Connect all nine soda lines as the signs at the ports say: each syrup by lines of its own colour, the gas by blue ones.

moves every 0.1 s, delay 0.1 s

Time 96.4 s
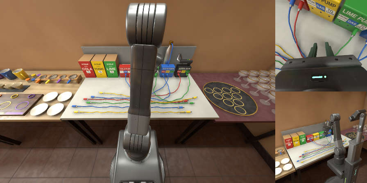C546 R519625412478591536585500553027e507515323 E500546

R449499481500487501500
R449500481500488500500
R448500481500488500500
R448501481499487501500
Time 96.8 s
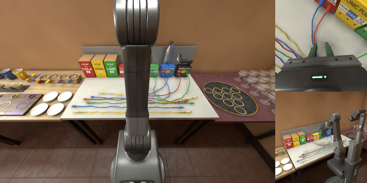C546 R496626405472591531574499568027e501512317 E500546

R449502481499487501500
R450503481500487501500
R450503480500488500500
R449504481500488500500
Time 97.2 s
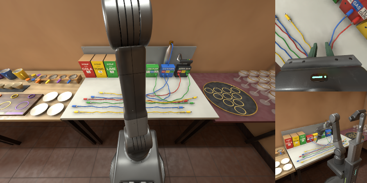C546 R474627396466591525559500581027e495511313 E500546

R449504481500487501500
R450505481500487501500
R450506481500487501500
R450506481500488501500
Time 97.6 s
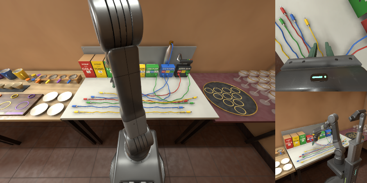C546 R452629388462591518543500590027e490511312 E500546

R450505482500488500500
R450505482500487500500
R450506482500487501500
R453505482500488501500
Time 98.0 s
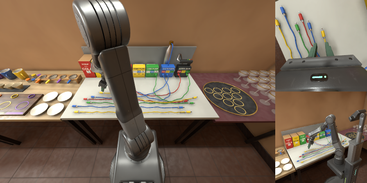C546 R430632381460591510525500597027e481513313 E500546

R457504484500489501500
R469503488500492501500
R487501494
hold
